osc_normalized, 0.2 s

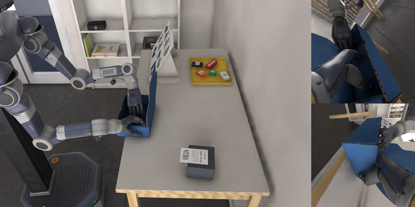R 570 -181 831, 73 -13 -67, 20 98 3, 4, tips 17 37 122, 21 55 124, 4 56 125, -12 57 121, -28 56 110. L 558 -23 815, 23 -5 -97, 15 99 -2, 96, tips 16 12 122, 21 -103 125, 4 -106 125, -13 -107 122, -28 -104 102. Base. Camera 600 -1073 1768, 4 76 -65, 99 -10 -5

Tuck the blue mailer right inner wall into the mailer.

[0.000, 0.000, 0.000, 0.000, 0.000, 0.000, 1.00, -0.005, 0.003, -0.006, 0.000, 0.000, 0.000, 0.000, 0.000, 0.000, 0.000, 0.000, 0.000, 0.011, -0.009, -0.004, 0.000, 0.000, 0.000, 0.000, 0.000, 0.000, -0.81, 0.000, 0.000, 0.000, 0.000, 0.000, 0.000, 0.000, 0.000, 0.000, 0.000, 0.000, 0.000, 0.000, 0.000, 0.000, 0.000, 0.000, 0.000]
